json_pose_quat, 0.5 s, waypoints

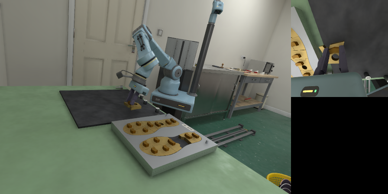R 677 -86 76, 27 -21 -94, -61 -79 0, 26. Camera 1356 172 336, -92 -25 -31, -31 94 17
{"arm": {"position": [0.677, -0.086, 0.076], "rotation": [0.058, 0.932, -0.319, 0.164], "gripper": 0.026}}

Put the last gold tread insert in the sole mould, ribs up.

{"arm": {"position": [0.769, 0.086, 0.077], "rotation": [0.055, 0.934, -0.312, 0.166], "gripper": 0.000}}
